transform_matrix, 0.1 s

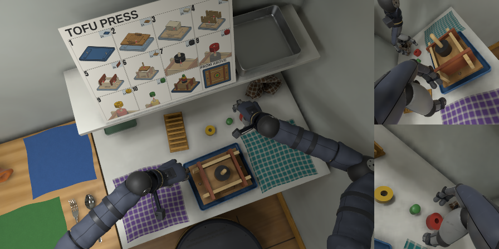R 607 -246 99, -1 0 -100, 100 1 -1, 68, tips 15 5 124, 24 88 126, 6 88 125, -10 40 66, -22 39 59. L 457 75 163, 0 0 -100, -12 99 0, 26, tips 15 -27 124, 24 -67 126, 7 -67 125, -10 -40 66, -22 -39 59. Base. Camera 341 84 1180, 28 -11 -96, -33 -94 1
right matrix: -0.006 1.000 -0.006 0.607 1.000 0.006 -0.004 -0.246 -0.004 -0.006 -1.000 0.099; gripper: 0.068; thumb: 0.015 0.005 0.124; index: 0.024 0.088 0.126; middle: 0.006 0.088 0.125; ring: -0.010 0.040 0.066; little: -0.022 0.039 0.059
left matrix: -0.993 -0.122 0.001 0.457 -0.122 0.993 0.001 0.075 -0.002 0.001 -1.000 0.163; gripper: 0.026; thumb: 0.015 -0.027 0.124; index: 0.024 -0.067 0.126; middle: 0.007 -0.067 0.125; ring: -0.010 -0.040 0.066; little: -0.022 -0.039 0.059
base: 0.000 0.000 0.000

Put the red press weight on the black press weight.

right matrix: -0.004 1.000 -0.003 0.619 1.000 0.004 -0.004 -0.269 -0.004 -0.003 -1.000 0.080; ring: -0.010 0.039 0.066; little: -0.021 0.039 0.059
left matrix: -0.993 -0.122 0.001 0.457 -0.122 0.993 0.001 0.075 -0.001 0.001 -1.000 0.163; gripper: 0.025; thumb: 0.015 -0.026 0.124; ring: -0.010 -0.040 0.065; little: -0.021 -0.039 0.059
